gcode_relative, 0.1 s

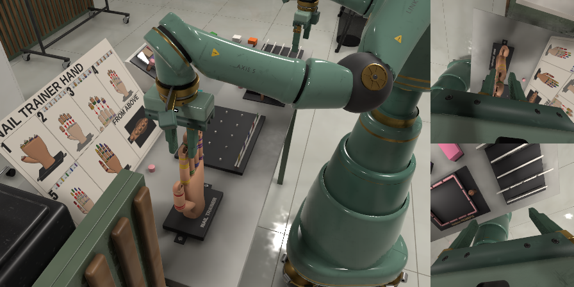R 366 -189 107, 0 0 -100, 0 -100 0, 110. L 339 611 237, 0 -1 -100, 99 17 -1, 28. Base. Camera 46 1017 693, 36 -65 -67, -87 -49 1

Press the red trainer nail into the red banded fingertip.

T2 G91 G1 X0.3 Y0.2 Z11.3 A0.0 B0.0 C0.0 S15.7
